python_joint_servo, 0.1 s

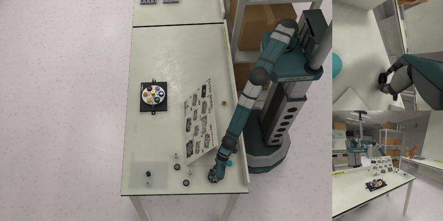R joints -56 85 61 -13 -45, 476 584 915, 52 0 -86, 0 100 0, 17, tips 14 24 124, 15 68 126, 6 44 68. Torso joints 899. Base. Camera 649 1154 2565, 3 -52 -85, -100 4 -6
arm.servo_j([-0.970, 1.484, 1.070, -0.236, -0.785])
arm.gripper.move(0.017)
arm.move_thumb(0.014, 0.024, 0.124)
arm.move_index(0.015, 0.068, 0.126)
arm.move_middle(0.006, 0.044, 0.068)
torso.move(0.899)
base.move(0.000, 0.000, 0.000)

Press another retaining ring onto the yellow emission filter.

arm.servo_j([-0.975, 1.358, 1.184, -0.216, -0.788])
arm.gripper.move(0.002)
arm.move_thumb(0.015, 0.031, 0.123)
arm.move_index(0.016, 0.059, 0.124)
arm.move_middle(0.006, 0.044, 0.065)
